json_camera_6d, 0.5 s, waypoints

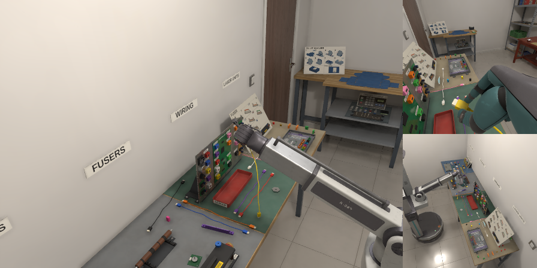R 227 43 1493, -21 41 89, 91 -25 33, 0, tips 17 29 122, 17 55 121, 7 33 70, -8 29 64, -17 31 57. Base. Camera 1964, -6 -88 -47
{"arm": {"position": [0.227, 0.043, 1.493], "rotation": [-0.360, -0.877, 0.319, 0.908, -0.250, 0.335], "gripper": 0.000, "thumb": [0.017, 0.029, 0.122], "index": [0.017, 0.055, 0.121], "middle": [0.007, 0.033, 0.070], "ring": [-0.008, 0.029, 0.064], "little": [-0.017, 0.031, 0.057]}, "base": [0.000, 0.000, 0.000]}

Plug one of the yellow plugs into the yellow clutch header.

{"arm": {"position": [0.202, 0.100, 1.584], "rotation": [-0.471, -0.840, 0.270, 0.828, -0.315, 0.464], "gripper": 0.000, "thumb": [0.018, 0.050, 0.114], "index": [0.021, 0.035, 0.113], "middle": [0.007, 0.033, 0.071], "ring": [-0.008, 0.030, 0.064], "little": [-0.016, 0.031, 0.057]}, "base": [0.000, 0.000, 0.000]}
